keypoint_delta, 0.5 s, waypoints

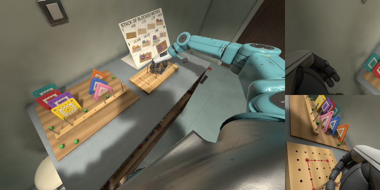R 85 451 528, -11 99 1, -99 -11 1, 0, tips 18 36 106, 19 53 108, 7 43 66. L -505 143 144, 0 100 0, 55 0 -83, 23, tips 15 -28 124, 24 -65 125, 6 -65 125. Base. Head -33 52. Camera 525, 0 79 61, 100 0 0

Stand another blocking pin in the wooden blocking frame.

R500501500510501500490499500t500492500i499511500m500500505 L500500500503500496498500504t500501500i500500500m500500500 B500500500
